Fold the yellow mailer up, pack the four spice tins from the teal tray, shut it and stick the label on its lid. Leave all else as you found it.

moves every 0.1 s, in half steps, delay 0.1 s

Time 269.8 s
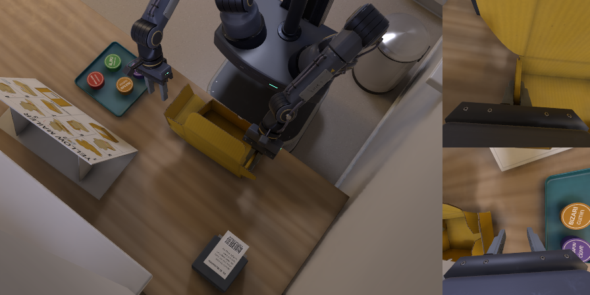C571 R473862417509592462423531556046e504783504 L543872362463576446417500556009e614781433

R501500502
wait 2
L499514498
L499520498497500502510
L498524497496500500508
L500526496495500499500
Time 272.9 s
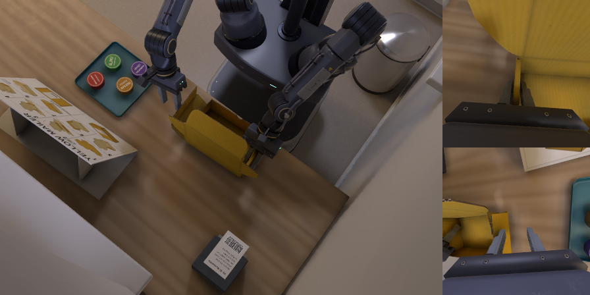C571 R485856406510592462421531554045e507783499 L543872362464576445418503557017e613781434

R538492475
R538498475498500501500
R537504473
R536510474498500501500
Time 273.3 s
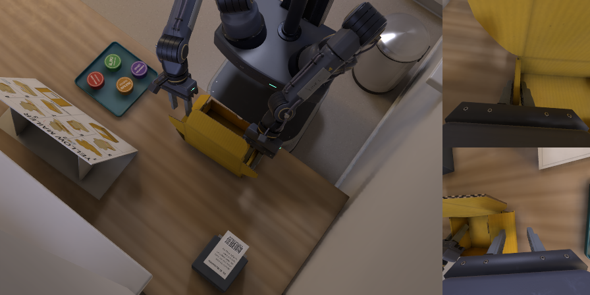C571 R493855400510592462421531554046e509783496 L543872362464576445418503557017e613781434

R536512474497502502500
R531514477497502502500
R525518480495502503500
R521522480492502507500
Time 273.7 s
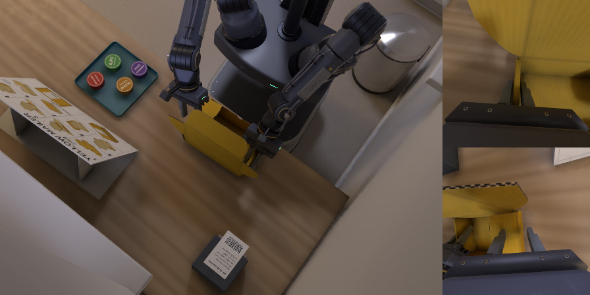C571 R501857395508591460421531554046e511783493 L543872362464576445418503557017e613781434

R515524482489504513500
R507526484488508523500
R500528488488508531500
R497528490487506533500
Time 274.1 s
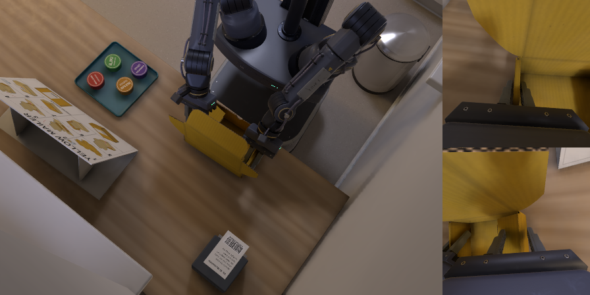C571 R503863391495588452420525555046e515782491 L543872362464576445418503557017e613781434

R493526492486506534484
R493520497490504529500
R492512502496502521500
R490510503498502515500
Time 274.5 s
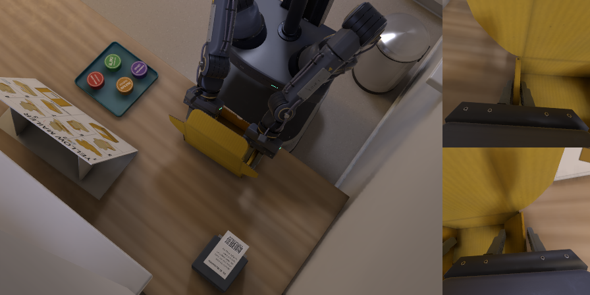C571 R502867390474580446418512555046e526781489 L543872362464576445418503557017e613781434

R490508503498502515473
R493506504499502514500
R495504503500500512500
R495504503500500507500
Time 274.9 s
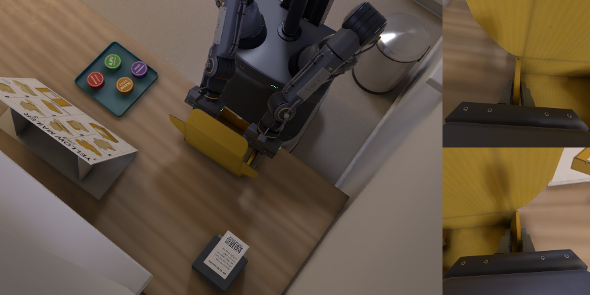C571 R501869391466576445417504556020e534781487 L543872362464576445418503557017e612781434

R493506504500502507500
R493514504501502506495
R493524504
R495530503
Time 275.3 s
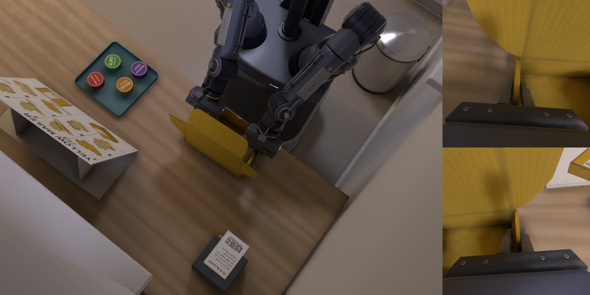C571 R500870391462574444417500556016e539782486 L543872362464575445418503557017e612781434

R495528503
R495526503
R495522503
R495516503
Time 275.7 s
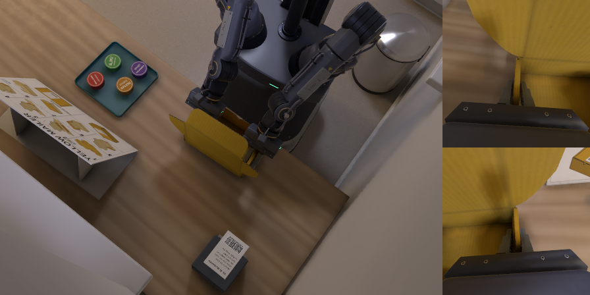C571 R500872391462575445417500556015e539782484 L543872362464575445418503557017e612781434

R494510501498500501492
R494508501497498502492
R494508501495498503492
hold
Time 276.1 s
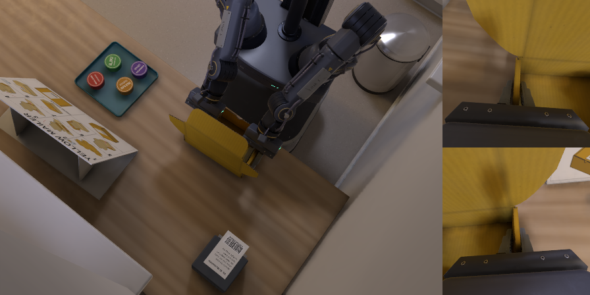C571 R500872391463576446418500557014e538782484 L543872362464576445418503557017e612781434

R499508498497498502491
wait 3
R499516498
R499522498497500502510
R499526498498500504508
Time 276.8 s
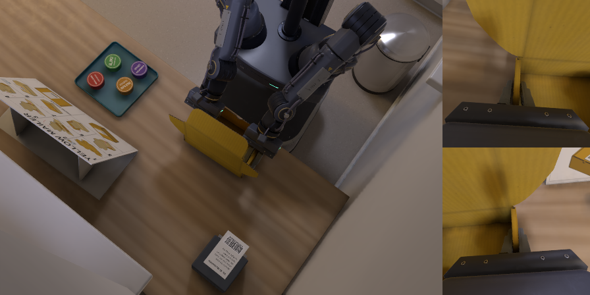C571 R500872391463575446418500557009e538782485 L543872362464575445418503557017e612781434

R497528499501500506500
R496532500504500511500
R494528501505500516500
R495526499501500513500
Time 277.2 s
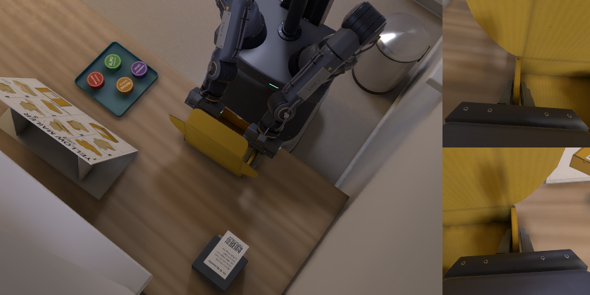C571 R500873392462576447417498556017e538782483 L543872362464575445418503557017e612781434

R496524498496500509507 L500510493497500502507
R498514497493502504500 L501504495
R498502497490502499500 L500496496498498504500
R500492496487502498500 L498488497499498505500
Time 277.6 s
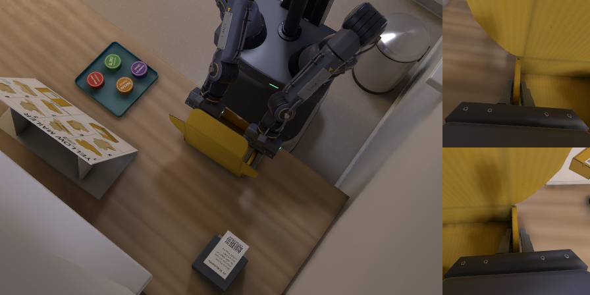C571 R499873392460577449417493555017e538782484 L543872362464576445418503557017e613781434

R500484496489502497500 L498484497497500507500
R500486496 L497486499
L499494503499500503500
R501498502497500502497
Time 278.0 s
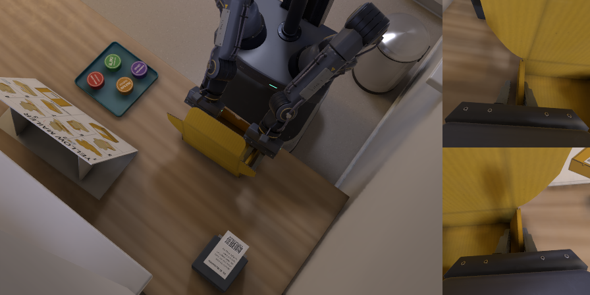C571 R499870391463575446417500556025e537782486 L543870362463575445417500556024e615781435

R501498502498500501509
hold
hold
hold
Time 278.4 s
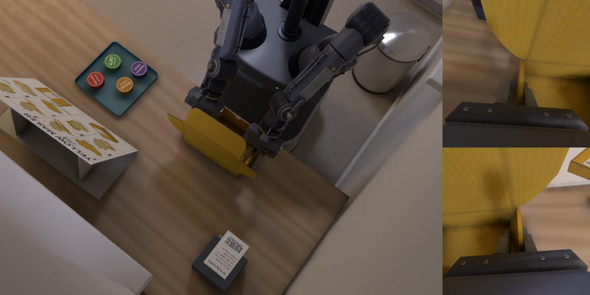C571 R500870391462574445417500556025e538782486 L543870362462574445417500556024e615781435

hold
R499500503500500500490
hold
hold
hold
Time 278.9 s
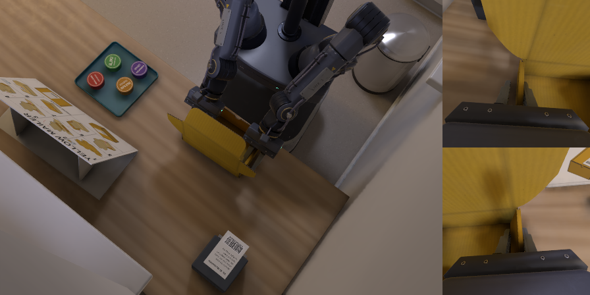C571 R499870391462574445417500556024e538782486 L543870362462574445417500556024e615781435

R501500502500500500509
hold
hold
hold
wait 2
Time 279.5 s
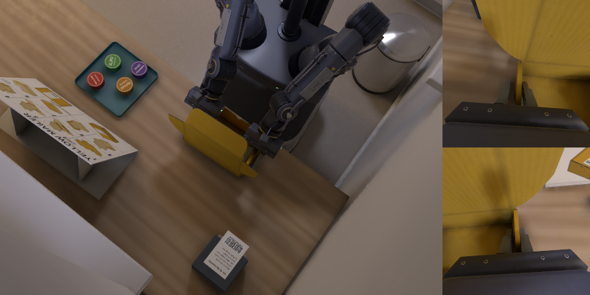C571 R499870391462575445417500556015e538782486 L543870362462574445417500556024e615781435

hold
R498500501500500500490 L498502501499500498493
R498502501 L498506501498500497500
R497504502 L498508501497500495500
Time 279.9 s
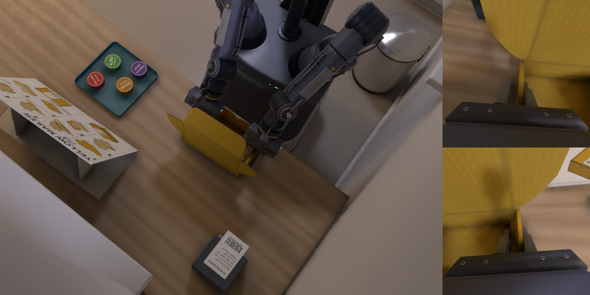C571 R499870391463575445417500556024e538782486 L543870362463574445417500556024e614781435

R498504504 L498508501
R498508504 L500508500
R501514502 L502510499499500498500
R501520502 L502512499
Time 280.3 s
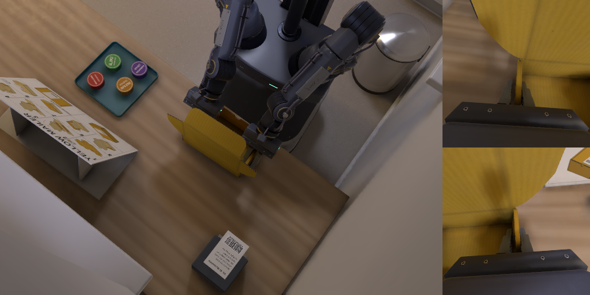C571 R499871391462574445417500556015e538782485 L542872362464575444417503556017e612781435

R501524502 L502514499
hold
hold
R498512501
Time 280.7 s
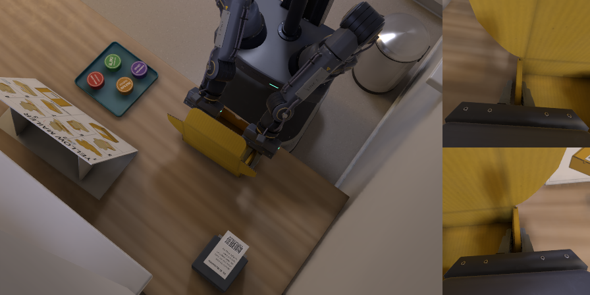C571 R499872391463575446417500556016e537782484 L542872362465575445418503557017e611781434

R498508501497500502492
R498506501495500503492
R498506501496500505492
hold
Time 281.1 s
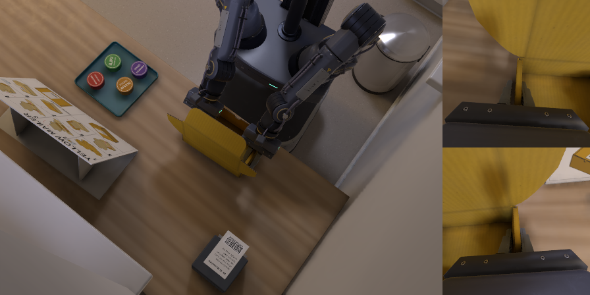C571 R499872391464576446417501556016e537782485 L542873362465576445418503557017e612781434

R500506500498500504493
R502506499495500503494
R503508498496500505495
R503508498498500504495
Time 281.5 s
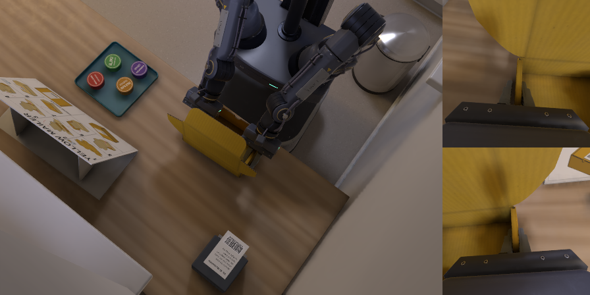C571 R498872392463576446418501557009e537782485 L542873362465576445418503557017e612781434

R503508498495500503495
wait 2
R502514499
R500520500
R498524501
R498526501497500502510
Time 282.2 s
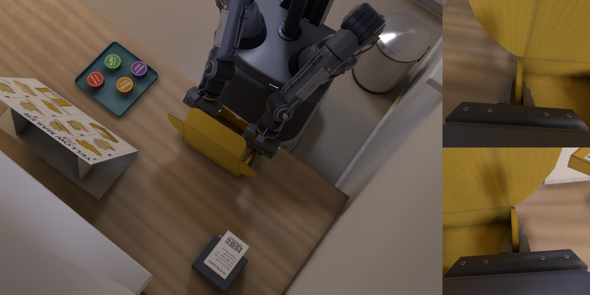C571 R498872392463576446418500557009e537782484 L542873362465576445418503557017e612781434

R498526501498500504508
hold
R498522501
hold
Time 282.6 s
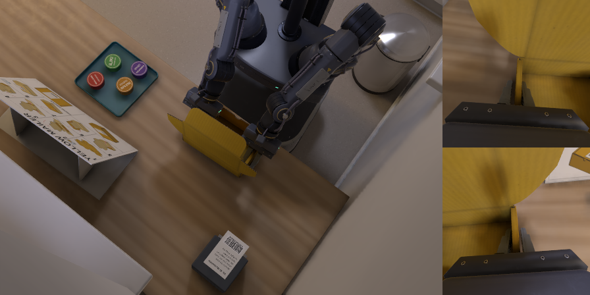C571 R499873392464577447418500557019e536782484 L542873362465576445418503557017e612781434

R496522500495500508500
R494522501498500513500
R494524501500500516500
R494524501500500516500
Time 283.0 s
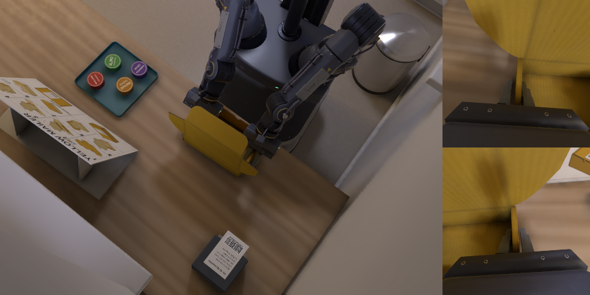C571 R498873392462577449417497556017e536782484 L542873362465576445418503557017e612781434

R496524500498500513500
R497522499
R499516498490502503500
R499508498487502498500
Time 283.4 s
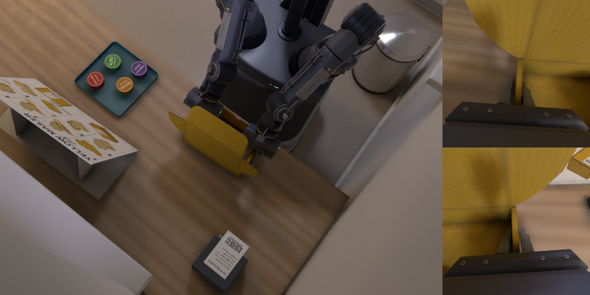C571 R498873392460577450417493556017e538783483 L542873362465576445418503557017e612781434

R499508498
R499508498
hold
hold
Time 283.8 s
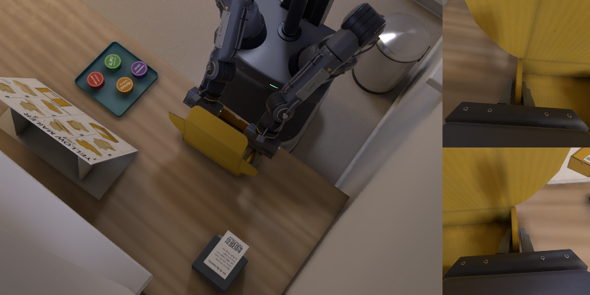C571 R498873392461576448418497556017e538782484 L542873362465576445418503557017e612781434

R500462500494500501513 L501460497496500505513
R498420501495500499540 L501416497497500507529
R494420513501502495540 L506408499498508504500
R485448525508504490540 L514434501499514498500
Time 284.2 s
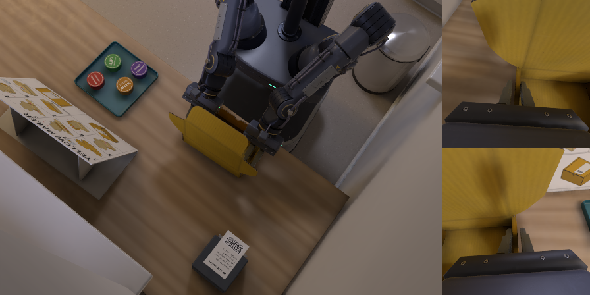C571 R498862392463576447418499557017e535781490 L543861362463575445418501557017e619781435

R481460530512504488540 L518446499500516496500
R480466533514504489540 L519450500500518496500
R477476539518504487500 L523454500501522495500
R475486543520504483500 L527464498500526493500
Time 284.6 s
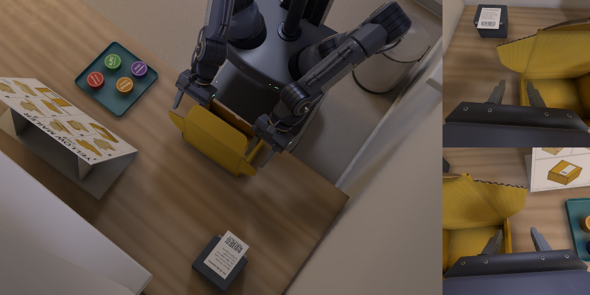C571 R494854399468584456419500559068e526779497 L547850362459577451426504568046e629781436

R471490545520504483500 L529466499499528491500
R471492545520504486500 L528468500501526490500
R466494544518506487500 L527468498501526490500
R460496538514504489500 L524470497501528490500
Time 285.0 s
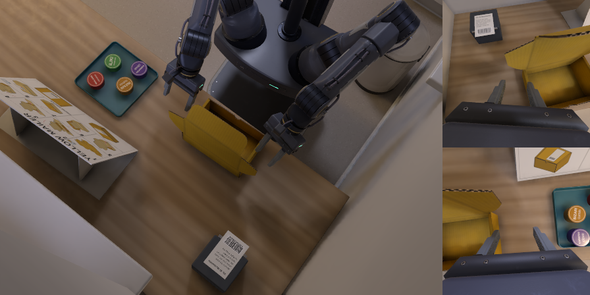C571 R488852408476592469421500561072e520779500 L552843361455579459440507579046e635782437

R457496537511504491500 L524470497502528492500
R453498538509504492500 L521470497502530492500
R432502538509504495500 L508468486504538491500
R407504539503504498500 L492466475507548489500
